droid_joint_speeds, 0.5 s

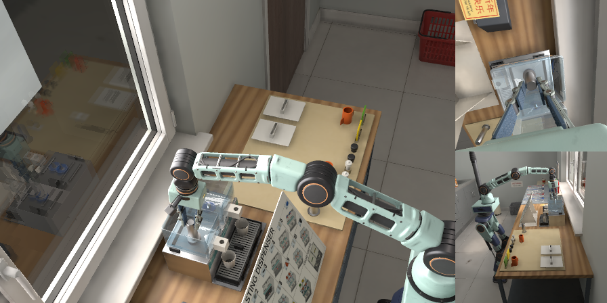R joints 3 64 19 34 -18 79 -87, 742 34 232, 9 0 -100, 99 8 9, 29. Torso joints 415. Base. Camera 203 801 1583, 30 -59 -75, -93 -36 -8

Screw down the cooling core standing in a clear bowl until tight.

[-0.07, -0.02, -0.27, 0.01, 0.26, -0.03, 1.90, 0.82, 0.000, 0.000, 0.000, 0.000]
